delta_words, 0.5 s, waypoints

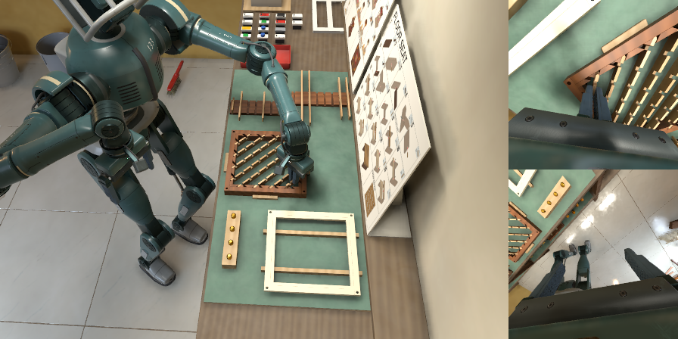R -307 869 649, 0 100 0, -55 0 -84, 110. L 99 1145 858, 1 100 2, -66 -1 75, 5. Base. Camera 2057, -2 79 62, 100 2 0

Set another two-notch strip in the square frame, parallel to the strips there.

R right 0 L down 6 tipaway 0 close 5 B500500500
